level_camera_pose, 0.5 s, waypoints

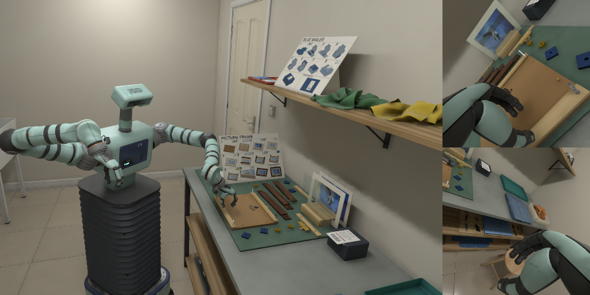R -362 481 951, 0 100 0, 86 0 -51, 33, tips 13 17 105, 20 62 105, 6 62 105. L 70 718 1244, -3 100 6, -94 -1 -33, 32, tips 13 -17 105, 20 -62 105, 5 -62 105. Base. Camera 1635, 2 33 95, 100 -5 0
R410620488500600500586500449033t500500500i500500500m500500500 L517679561497600506406499467032t500500500i500500500m500500500 B500500500

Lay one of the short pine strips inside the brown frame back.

R410620488500600500585500448033t500500499 L518675561496600507406499466031i500499500m501500500
